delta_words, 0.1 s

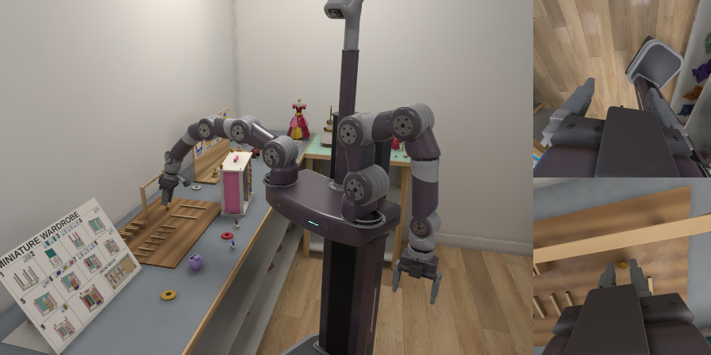R -458 810 1704, -26 96 7, 26 0 97, 28. L 416 760 980, 0 100 0, -86 0 51, 94. Base. Camera 867, 0 38 93, 100 1 0

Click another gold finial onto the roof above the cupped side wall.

R right 1 down 18 L right 0 tipaway 0 B500500500
